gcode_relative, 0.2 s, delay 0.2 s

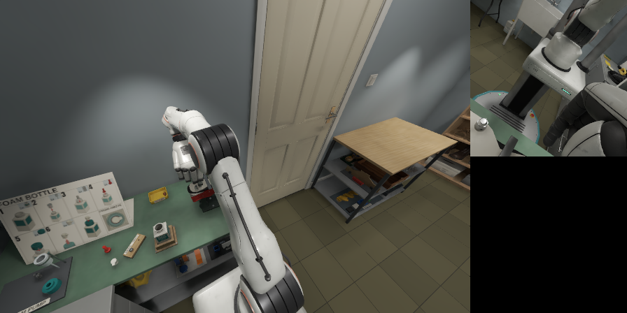R 560 27 251, -6 0 -100, -100 4 6, 21, tips 21 37 176, 22 96 178, 9 62 104, -14 56 91, -30 54 82. Base. Camera 17 118 835, 67 -36 -65, -47 -88 0

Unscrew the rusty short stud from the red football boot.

G91 G1 X11.6 Y-51.4 Z-5.6 A0.1 B-0.4 C-11.6 S21.3
M100 (ring) 0.0 1.0 0.7
M100 (little) -0.9 0.4 0.2
